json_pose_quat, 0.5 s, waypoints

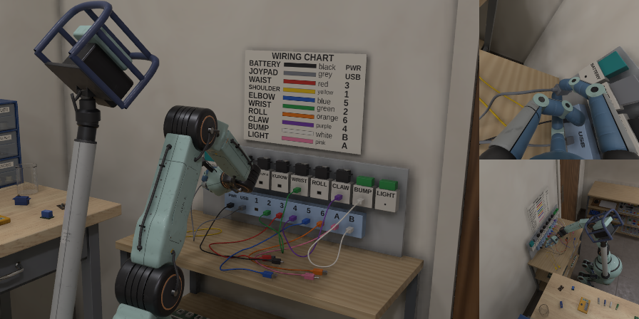R 544 245 165, 42 86 -30, 91 -37 21, 18, tips 0 28 102, 12 2 144, -11 2 143. Base. Camera -942 -800 652, 83 51 -22, 53 -85 1
{"arm": {"position": [0.544, 0.245, 0.165], "rotation": [0.256, -0.634, -0.499, -0.532], "gripper": 0.018, "thumb": [0.000, 0.028, 0.102], "index": [0.012, 0.002, 0.144], "middle": [-0.011, 0.002, 0.143]}, "base": [0.000, 0.000, 0.000]}

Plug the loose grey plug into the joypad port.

{"arm": {"position": [0.591, 0.226, 0.137], "rotation": [0.310, -0.624, -0.322, -0.641], "gripper": 0.004, "thumb": [0.000, 0.028, 0.101], "index": [-0.008, 0.001, 0.133], "middle": [0.007, 0.000, 0.132]}}
